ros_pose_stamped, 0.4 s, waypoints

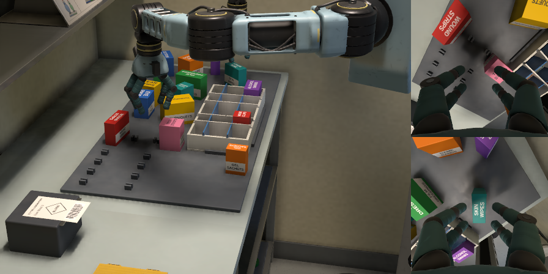R 597 -218 115, 0 0 -100, -38 -92 0, 43, tips 19 -29 131, 19 29 131, -19 29 131, -19 -29 131. L 559 260 135, 0 0 -100, -51 -86 0, 49, tips 19 32 131, 19 -32 131, -19 -32 131, -19 32 131. Base. Camera -385 1480 810, 48 -75 -45, -84 -54 0
right_pose: {position: {x: 0.5970, y: -0.2184, z: 0.1146}, orientation: {x: -0.981, y: 0.194, z: -0.002, w: 0.001}}
right_gripper: {position: 0.0425}
right_thumb: {thumb_x: 0.0186, thumb_y: -0.0293, thumb_z: 0.1308}
right_index: {index_x: 0.0186, index_y: 0.0294, index_z: 0.1313}
right_middle: {middle_x: -0.0186, middle_y: 0.0293, middle_z: 0.1310}
right_ring: {ring_x: -0.0186, ring_y: -0.0293, ring_z: 0.1310}
left_pose: {position: {x: 0.5593, y: 0.2597, z: 0.1350}, orientation: {x: -0.964, y: 0.266, z: 0.001, w: 0.001}}
left_gripper: {position: 0.0485}
left_thumb: {thumb_x: 0.0186, thumb_y: 0.0325, thumb_z: 0.1306}
left_index: {index_x: 0.0186, index_y: -0.0323, index_z: 0.1310}
left_middle: {middle_x: -0.0186, middle_y: -0.0324, middle_z: 0.1310}
left_ring: {ring_x: -0.0186, ring_y: 0.0322, ring_z: 0.1310}
base: {forward: 0.0000, left: 0.0000, turn_left: 0.000}

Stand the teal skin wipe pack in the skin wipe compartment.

right_pose: {position: {x: 0.5966, y: -0.2169, z: 0.0909}, orientation: {x: -0.981, y: 0.194, z: -0.002, w: 0.000}}
right_gripper: {position: 0.0350}
right_thumb: {thumb_x: 0.0186, thumb_y: -0.0270, thumb_z: 0.1308}
right_index: {index_x: 0.0186, index_y: 0.0258, index_z: 0.1311}
right_middle: {middle_x: -0.0186, middle_y: 0.0258, middle_z: 0.1308}
right_ring: {ring_x: -0.0186, ring_y: -0.0258, ring_z: 0.1309}
left_pose: {position: {x: 0.5593, y: 0.2595, z: 0.1349}, orientation: {x: -0.964, y: 0.266, z: 0.001, w: 0.001}}
left_thumb: {thumb_x: 0.0186, thumb_y: 0.0323, thumb_z: 0.1306}
left_index: {index_x: 0.0186, index_y: -0.0326, index_z: 0.1310}
left_middle: {middle_x: -0.0186, middle_y: -0.0325, middle_z: 0.1311}
left_ring: {ring_x: -0.0186, ring_y: 0.0323, ring_z: 0.1311}
